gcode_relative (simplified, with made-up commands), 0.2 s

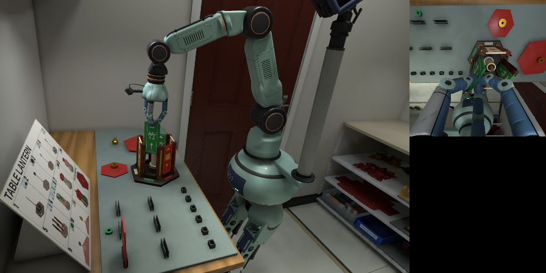R 459 -49 267, 2 0 -100, -52 -86 -1, 0, tips 0 -10 146, 6 4 145, -5 4 146. Base. Camera 664 823 626, -40 -82 -40, -92 38 13

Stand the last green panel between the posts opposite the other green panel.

G91 G1 X0.0 Y0.0 Z-29.6 A0.0 B0.0 C0.0 S13.9
